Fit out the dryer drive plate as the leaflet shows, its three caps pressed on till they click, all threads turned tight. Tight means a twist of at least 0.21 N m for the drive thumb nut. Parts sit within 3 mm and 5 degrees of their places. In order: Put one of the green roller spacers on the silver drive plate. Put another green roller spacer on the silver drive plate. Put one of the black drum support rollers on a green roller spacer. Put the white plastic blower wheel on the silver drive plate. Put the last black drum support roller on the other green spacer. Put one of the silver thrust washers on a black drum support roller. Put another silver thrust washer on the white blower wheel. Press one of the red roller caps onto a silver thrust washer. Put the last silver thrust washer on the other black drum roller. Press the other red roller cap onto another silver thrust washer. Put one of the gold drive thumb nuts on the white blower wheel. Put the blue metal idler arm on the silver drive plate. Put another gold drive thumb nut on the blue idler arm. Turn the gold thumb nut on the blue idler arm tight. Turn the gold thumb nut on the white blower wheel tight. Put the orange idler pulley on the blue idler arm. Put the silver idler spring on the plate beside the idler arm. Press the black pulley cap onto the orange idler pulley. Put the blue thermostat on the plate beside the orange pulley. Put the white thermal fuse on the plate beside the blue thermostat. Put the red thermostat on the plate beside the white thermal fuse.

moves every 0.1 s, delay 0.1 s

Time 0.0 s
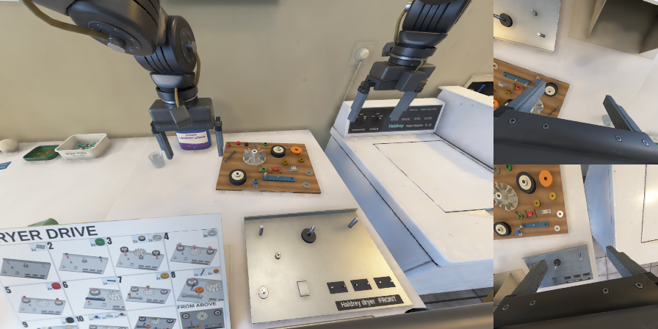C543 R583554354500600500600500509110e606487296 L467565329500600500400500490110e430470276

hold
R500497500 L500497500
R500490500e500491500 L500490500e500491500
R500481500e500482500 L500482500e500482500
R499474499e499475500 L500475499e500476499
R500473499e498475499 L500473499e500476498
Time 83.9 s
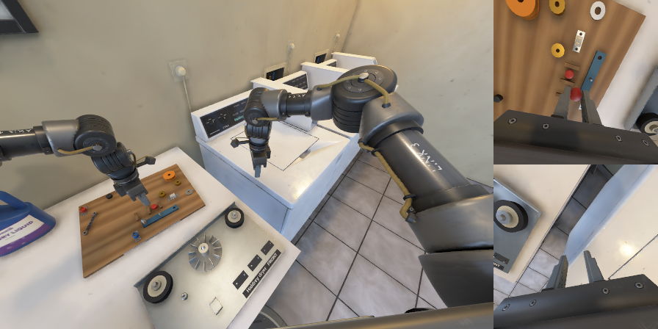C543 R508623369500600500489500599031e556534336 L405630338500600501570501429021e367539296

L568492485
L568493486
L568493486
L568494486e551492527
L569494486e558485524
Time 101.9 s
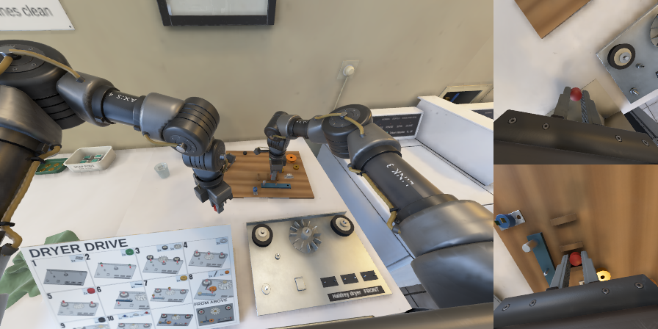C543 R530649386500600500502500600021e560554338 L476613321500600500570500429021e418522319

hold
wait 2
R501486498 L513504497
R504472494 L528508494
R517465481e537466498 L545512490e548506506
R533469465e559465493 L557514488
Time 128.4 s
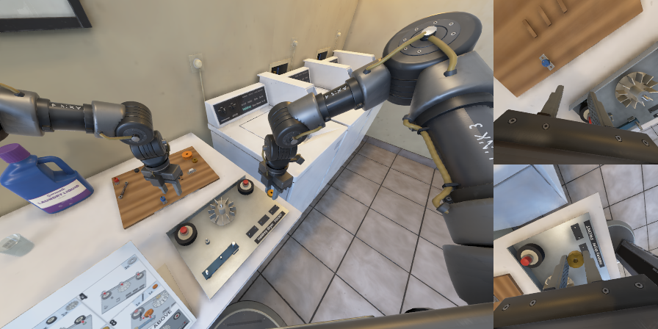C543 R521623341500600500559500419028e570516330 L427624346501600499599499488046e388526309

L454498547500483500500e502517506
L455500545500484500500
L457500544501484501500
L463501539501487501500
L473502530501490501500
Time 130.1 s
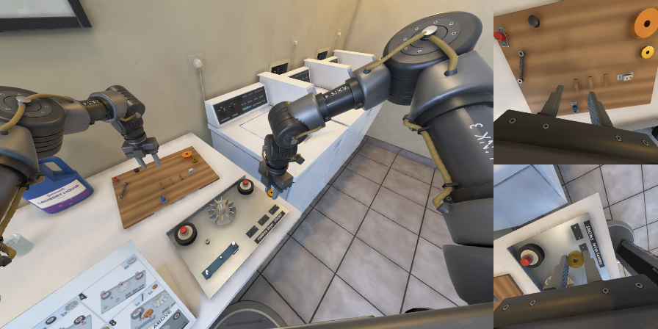C543 R521623341500600500559500419028e570516330 L396624377500600499597500526046e398538317

hold
B503500495
B513500481
R501500500 L501500501 B525499462
R503502503 L503501505500500500500 B535498448
B538498445
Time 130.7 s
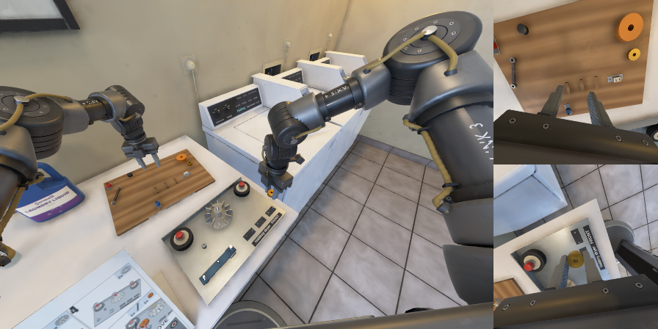C543 R521622342500600501559500419028e571516332 L397623378500600500597500526046e399538319

B534499452
L500499498 B524499466
B511500483
R497496493 L497496491
L497496491
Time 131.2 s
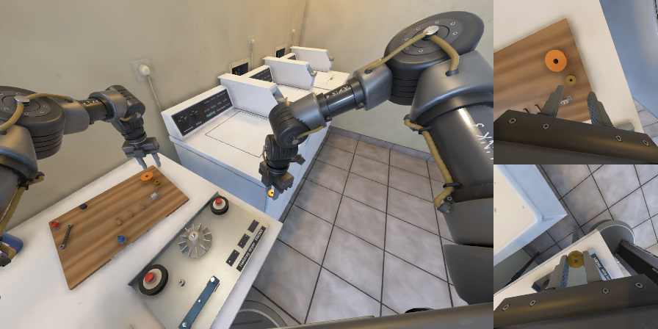C544 R521623340499600499559499419028e570516327 L397625376500600499597501526046e397537313

hold
hold
hold
hold
hold
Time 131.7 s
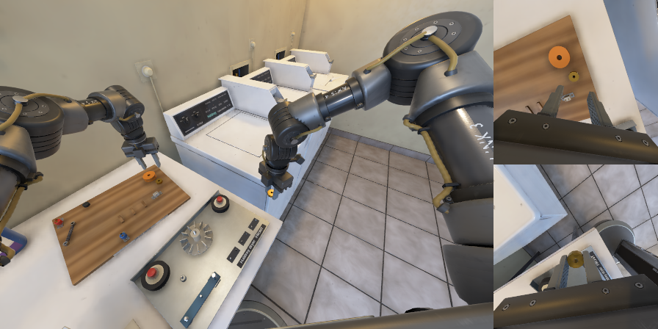C543 R521623341500600500559500419028e570516330 L396624377500600500597500526046e397537316

R499497496
hold
hold
L500511501
L498522499
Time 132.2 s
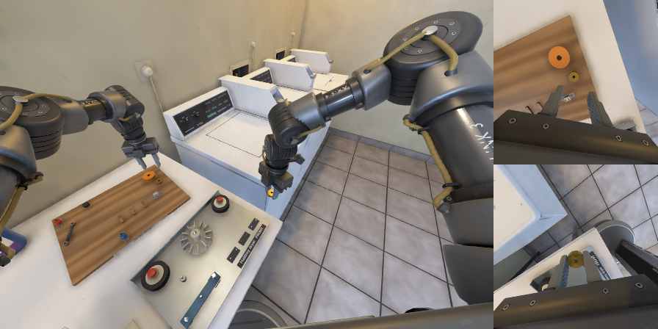C543 R521623342500600500559500419028e570516331 L397624378500600500597500526046e398537317

L496533496e494524501
L496537495e496528500
L497534496e495525501
L499524498
L499512500
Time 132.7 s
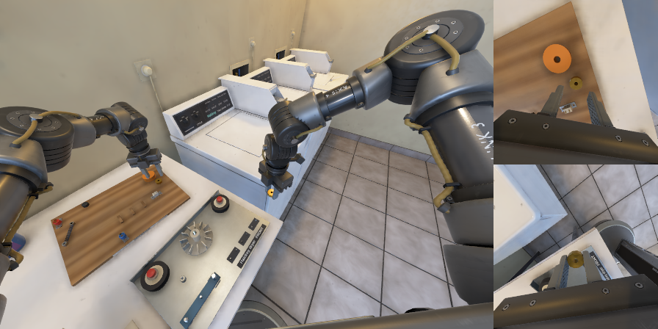C543 R521622341500600500559500419028e570516330 L395638376500600500597500526046e396547317

L500505499
hold
hold
hold
hold
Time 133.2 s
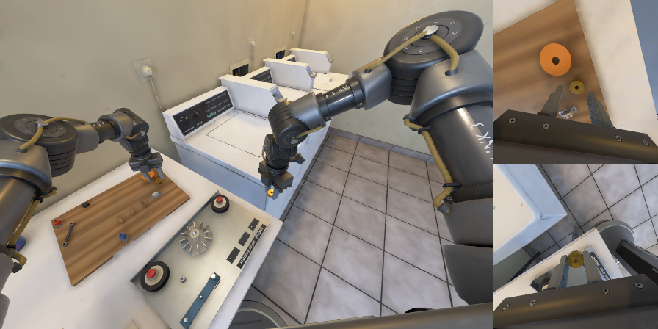C543 R521622341500600500559500419028e570516330 L395641376500600500597500526046e396550317

L500506501
L500512503
L500514502
L500511501e504513501
L500509500
L500509499
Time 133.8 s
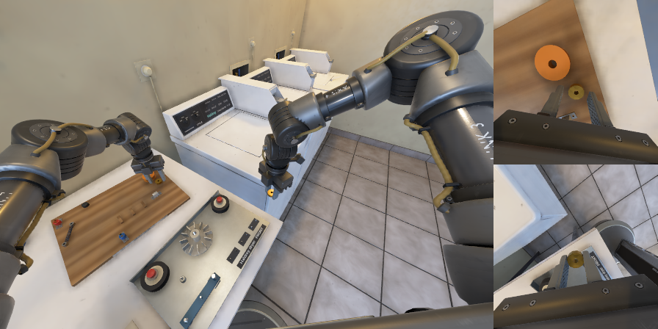C543 R521622341500600500559500419028e570516330 L395646376500600500597500526046e398554318

hold
hold
hold
L500500500500500501477
L500500500
L500500500500500500500
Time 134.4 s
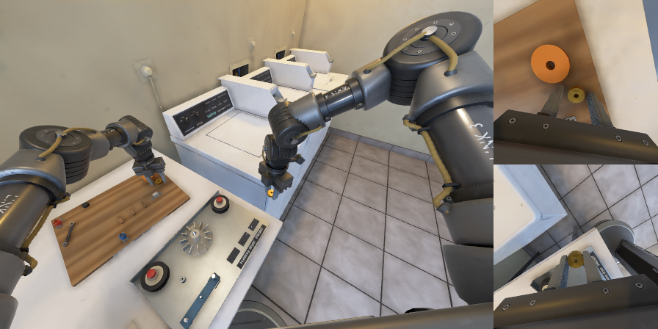C543 R521623341500600500559500419028e570516330 L395649377500600500597500526046e398557318

hold
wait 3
L500500500500500500492
hold
hold
R490500496 L501485500
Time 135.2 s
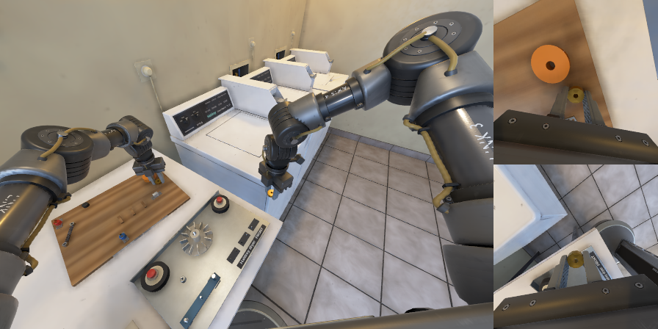C543 R521623341500600500559500419028e570516330 L395649377500600500597500526028e399557318

R481500493 L504471497
R476500491 L516463485500498500500
R480499492 L530466470500497500500
R487499495 L542471459500496500500
L549477455500496500500e479478486
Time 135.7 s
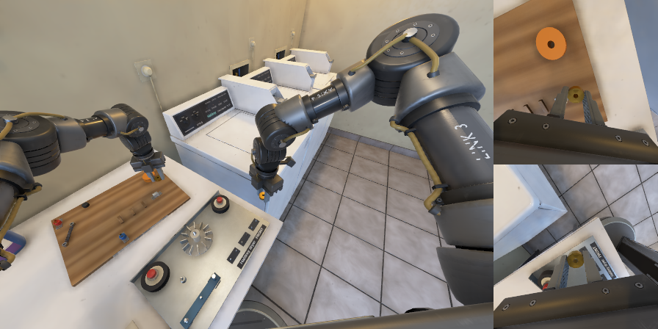C543 R513623338500600500559500419028e564517331 L403635369499600501596501529028e391547314

L551485453499496499500e489481491
L553487453499496499500e498478495
R501500500 L553489451499496499500e505480499
L552490451499496500500e510484503
L551492451499496500500e515491507
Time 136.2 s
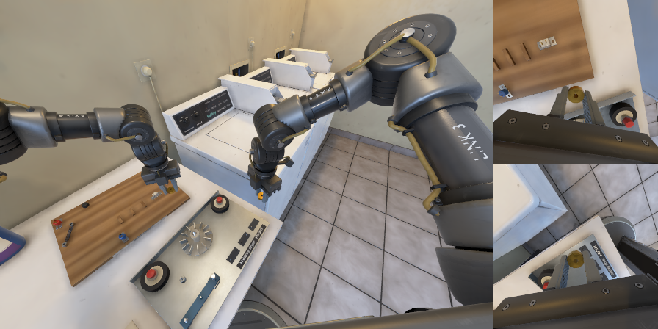C543 R512623338500600500559500419028e562517331 L426628349499600501594500534028e385536310

L552492451499496500500e521491510
L553493452499496499500e532484512
L554494452499496499500e541484514
L553495451499495500500e546487515
L553495450499495500500
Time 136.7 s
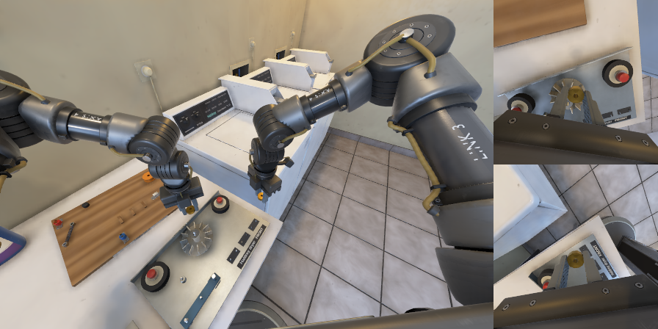C543 R512623338500600500559500419028e562517331 L454624323500600501591500541028e397529315

L553495451499496500500
L553496451499496500500
L551498452499496500500
L549500455499496499500
L540501463499497499500
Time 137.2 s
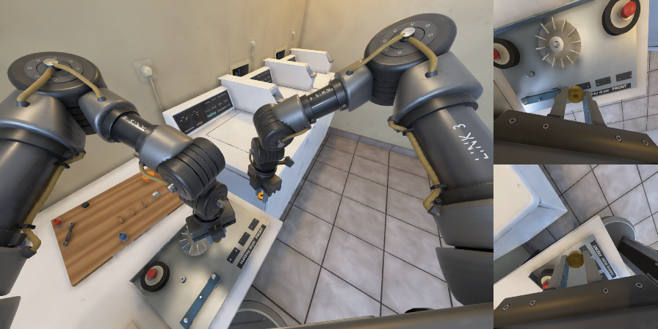C543 R512623338500600500559500419028e562517331 L479622300499600501588500548028e426526321

L528501473
L514501486500499500500
hold
hold
hold
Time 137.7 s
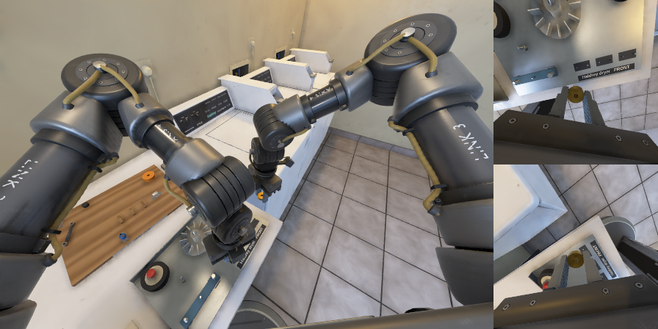C543 R512623338500600500559500419028e562517331 L489623291500600500586500550028e444527321

hold
B499500503
B497500513
B494500528
R498499499 B491500543
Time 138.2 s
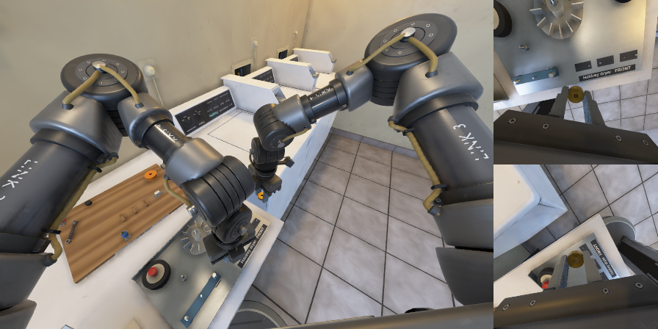C543 R512623338500600500559500419028e562517330 L489623291500600500586500550028e443527321

B488499555
R497499499 B486499565
L498499499 B484499572
B483499576
R500500499 B483499576
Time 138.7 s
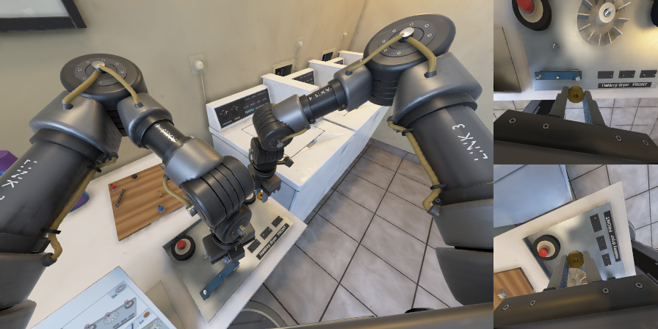C543 R511623338500600500559500419028e565517330 L489623291500600500587500550028e447527323

B483499574
B484499569
B486499561
L501500499 B490499549
B492500535
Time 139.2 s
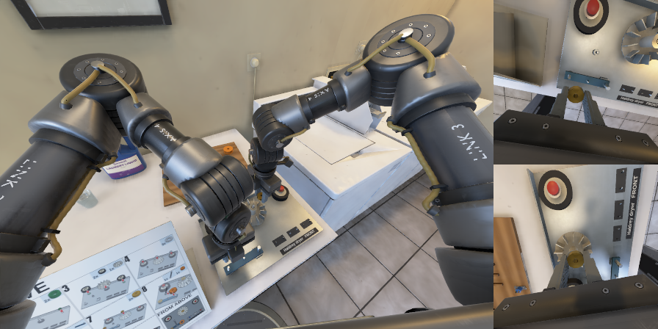C543 R511623338500600500559500419028e564517330 L489623291500600500586500550028e446527323

R502500501 L502500501 B495500520
hold
R503499500
L501500500
hold
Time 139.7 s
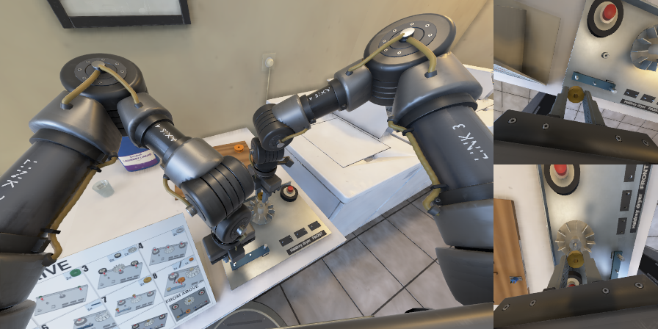C543 R512622338500600500559500419028e562517331 L489623291500600500586500550028e444527321

hold
R500509500 L500513500
R501518500 L501527500
R502521501 L501538501
R502516501 L501539502
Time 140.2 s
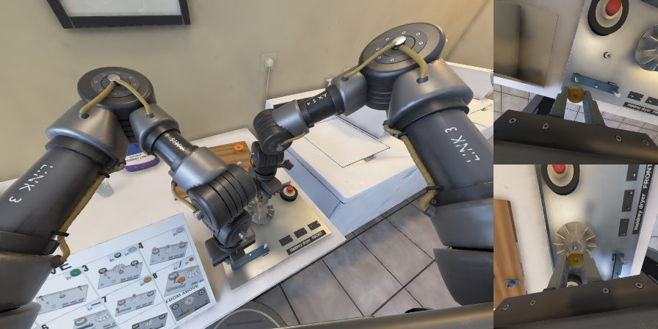C543 R512626339500600500559500419028e562519332 L489628291500600500587500550028e445532323

R501510501 L500530501
R500506499 L500517500
R499504499 L500508499
R499504499 L500506499
R500505500 L501506500
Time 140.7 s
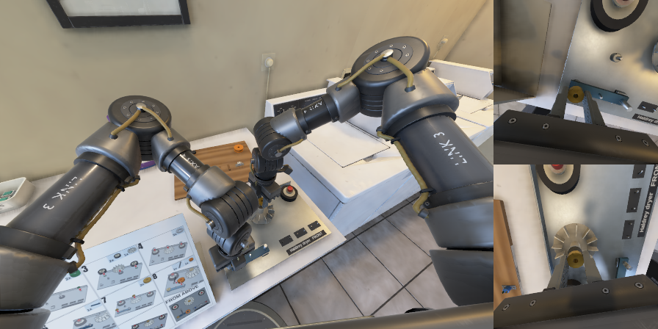C543 R513631338500600500559500419028e561524333 L489640291500600500587500550028e447544324

R500506500 L500507501
R500507500 L500507500
R500506500 L500507500500500499504
R500504500 L500505499
hold
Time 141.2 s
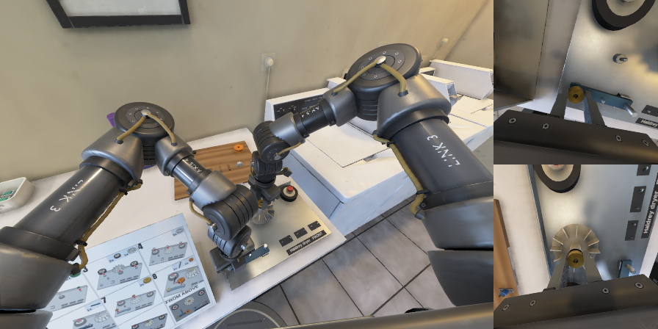C543 R512634339500600500559500419028e561526334 L489644291500600500586500550028e447547324

hold
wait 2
R500501500500518500500 L501501500500515500500
R501501500500537500500 L501501500500531500500
R501501500500551500500e504508502 L501501499500542500500e503497499
R501501500500556500500 L501501499500547500500
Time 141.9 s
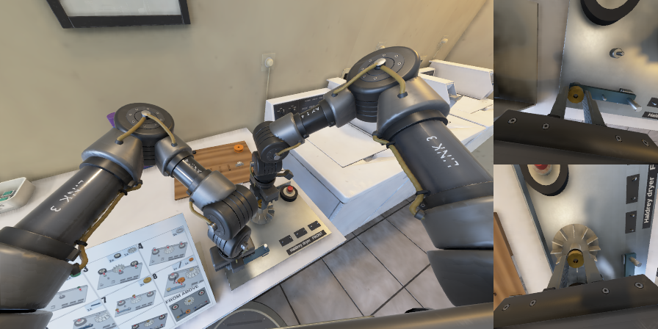C543 R512634339500600500539500408028e562527334 L489644292500600500594500533028e447548324

R501501500500558500500 L500501499500549500500
R501501500500559500500 L500501499500549500500
R501501500500559500500 L500501499500549500500
R501501500500559500500e504509502 L500501499500550500500e502497500
R501501500500559500500 L500501499500550500500
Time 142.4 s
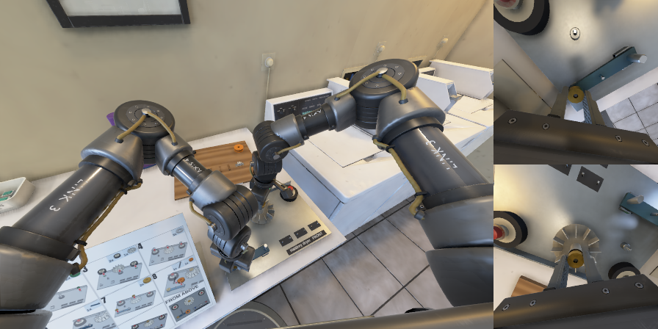C543 R512634339500600500446500416028e564532335 L489644291500600500589500454028e447546324

R501501500500560500500 L500501499500549500500
R501501500499559500500 L500501499500549500500
R501501499499560500500e506510502 L500501499500550500500
R501501499500559500500 L499501499500549500500
R501501499500559500500 L499501499500549500500e502497499
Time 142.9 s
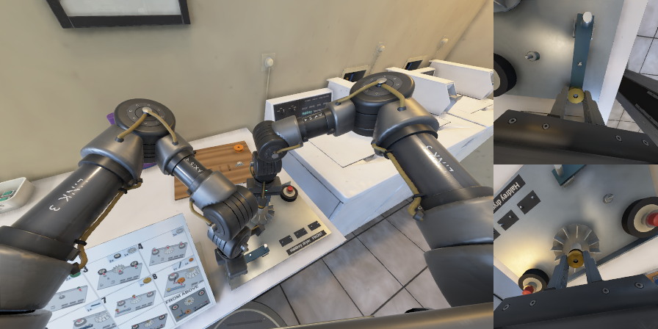C543 R513635339500600500400500490028e567537336 L489644291500600500533500406028e448545324

R501501499500559500500 L499501499500550500500
R501501499500559500500e504509501 L499501499500549501500
R501501499500559500500e500501500 L499501500500549501500
R501501499500559500500e501498500 L499501500500549500500
R501501499500558500500e500499500 L499501500500549500500
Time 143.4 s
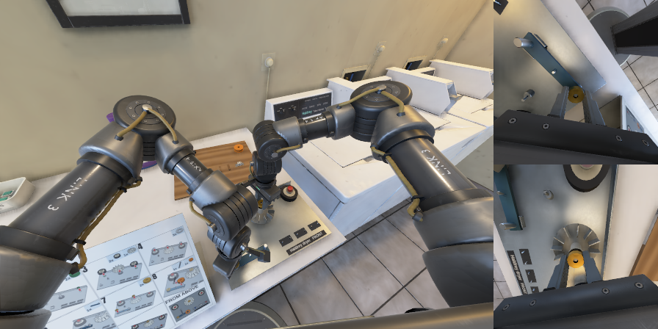C543 R513634339500600500447500585028e568540337 L489644291500600500445500416028e449544324

R501501499500559501500 L499501500500549500500
R500501499500559501500e501500500 L499501500500550501500
R500501499499559500500e500498500 L499501500500550501500
R500501499499558500500 L499501500500549500500
R500501499499557500500 L499501500500548500500
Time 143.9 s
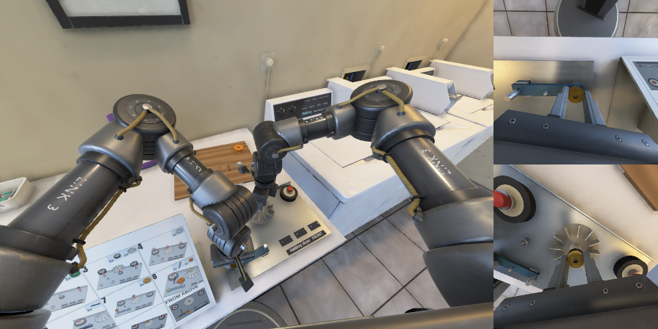C543 R512635339500600500543500590028e568540337 L489645291500600500401500485028e449543324

R500501499499547500500e503508501 L499501500500540500500
R500501499499536500510 L500502500500530500510
R500501499500520500500 L500501500500516500500
hold
hold
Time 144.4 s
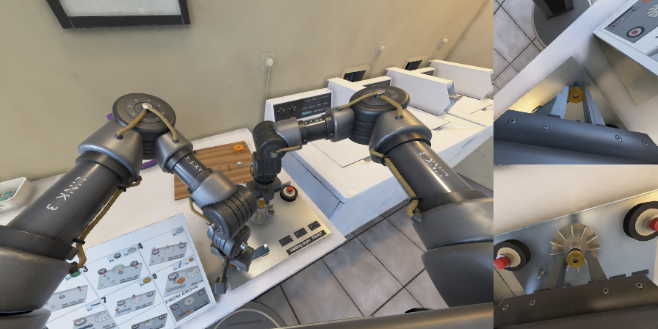C543 R513635338500600500592500539038e568543337 L489644292500600500410500543027e449543324

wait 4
L500500500
hold
L499500500
hold
R500500500 L499500500
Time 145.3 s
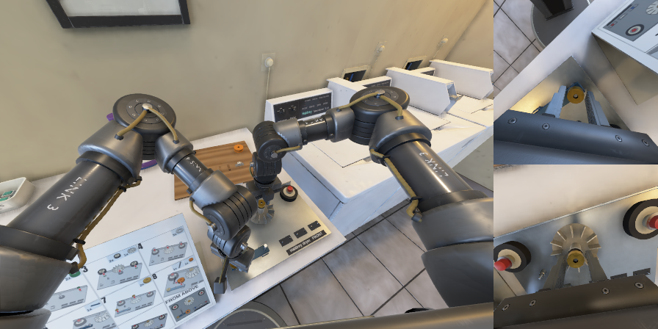C543 R512635338500600500592500539038e568543337 L489645291500600500410500544038e449543324

hold
hold
R500499500500485500500 L500500500500482500500e502498499
R500498500500468500500 L500499499500464500500
R500498500500455500500e498490499 L500499499500449500500
R500499500500451500500 L500499499500444500500
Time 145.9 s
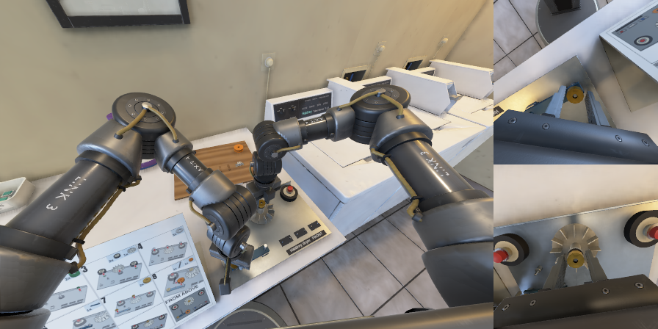C543 R512635338500600500583500556038e568542337 L489645291500600500403500522038e449542323

R500500500500449500500 L500500500500441500500
R500501500500448500500 L500500500500441500500
R500500500500448500500e496490499 L500500500500440500500e500501499
R500500500500448500500 L500500500500440500500
R500499500500448500500 L500500500500440500500
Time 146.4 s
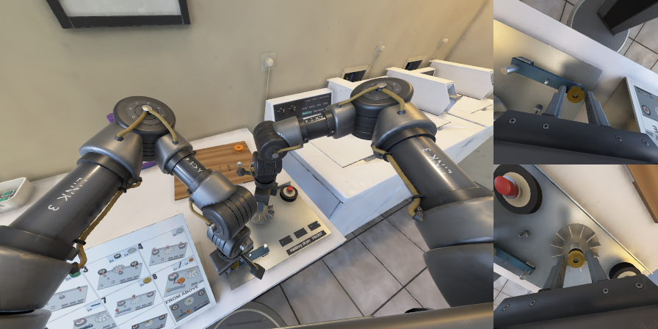C543 R513635338500600500511500599038e567538337 L489645291500600500427500431038e448544324

R500499500501448500500 L500500500500441500500
R500499500501448500500e495489498 L500500500500441500500
R500500500500448500500 L500500500500440500500
R500500500500448500500 L500500500500440500500e500500500
R500500500500448500500 L500500500500441500500
